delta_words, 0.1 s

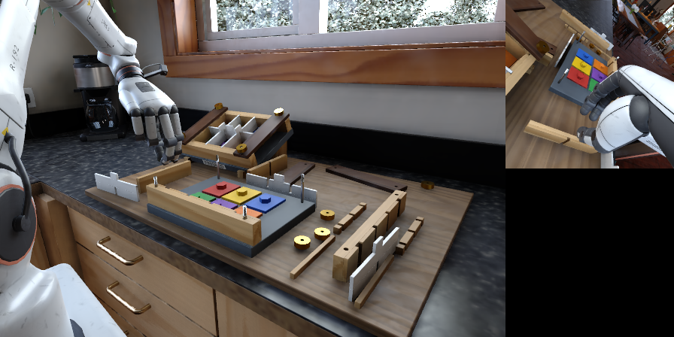R -225 234 797, 3 100 -5, 68 -6 -73, 22, tips 21 45 177, 34 88 178, 9 88 178, -14 57 94, -30 56 85. Base. Camera 334, -1 33 94, 100 3 0

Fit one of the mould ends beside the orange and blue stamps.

R left 10 down 4 away 22 tipaway 1 ccw 8 open 1t500500500i500500500m500499500r500500500l500500500 B500500500
